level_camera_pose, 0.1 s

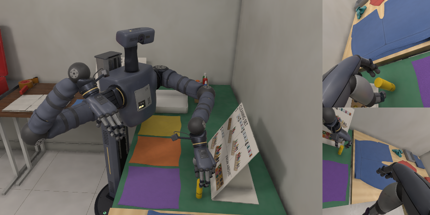R -185 486 798, 0 100 0, 82 0 -57, 96, tips 15 -12 123, 21 106 124, 4 106 125, -13 107 122, -28 104 102. L 155 748 827, 0 100 0, -26 0 97, 43, tips 15 -18 124, 24 -76 126, 6 -76 125, -10 -41 66, -21 -39 60. Base. Camera 842, 0 45 89, 100 1 0
R454622450500600500582500443096t500500500i500500500m500500500r500500500l500500500 L539687457500600500474500597043t500500500i500500500m500500500r500500500l500500500 B500500500

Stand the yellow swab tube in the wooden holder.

R454622449 L539690457500600500474500597043m500501501l501500500
